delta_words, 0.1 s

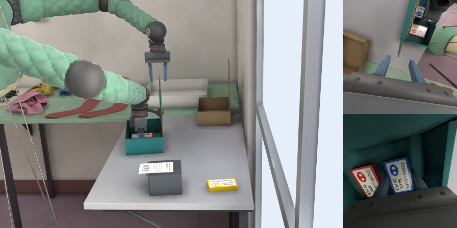R -159 715 1746, 0 100 0, 6 0 -100, 55. L -84 494 1950, -2 99 -10, -100 -2 -7, 50. Base. Camera 736, -2 32 95, 100 5 0

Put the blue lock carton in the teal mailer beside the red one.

R down 2 near 1 open 14 L right 0 tipaway 0 B500500500
